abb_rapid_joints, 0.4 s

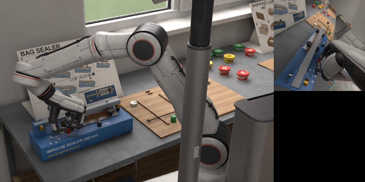R joints -49 28 88 -57 110 102, 463 325 77, -6 5 -100, 8 -99 -6, 0, tips 25 51 154, 26 82 156, 9 64 89, -15 60 80, -31 60 72. Torso joints 388. Base. Camera -729 631 887, 80 -39 -47, -43 -90 1
MoveAbsJ [-48.8,27.9,88.3,-57.2,110.2,102.1], vmax, fine, tool0;
g_MoveTo 0.4;
Set_thumb [24.9,51.0,153.6];
Set_index [25.7,81.5,155.9];
Set_middle [8.8,63.9,88.5];
Set_ring [-14.7,60.2,80.0];
Set_little [-31.2,59.7,72.1];
Set_torso [388.4];
Set_base [0.0,0.0,0.0];

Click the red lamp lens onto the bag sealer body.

MoveAbsJ [-48.8,28.3,88.5,-56.7,109.3,102.9], vmax, fine, tool0;
g_MoveTo 0.0;
Set_thumb [25.6,57.5,150.7];
Set_index [27.0,75.6,153.1];
Set_middle [8.9,63.3,88.8];
Set_ring [-14.9,60.0,79.6];
Set_little [-30.4,59.4,72.4];
Set_base [0.1,0.1,0.0];
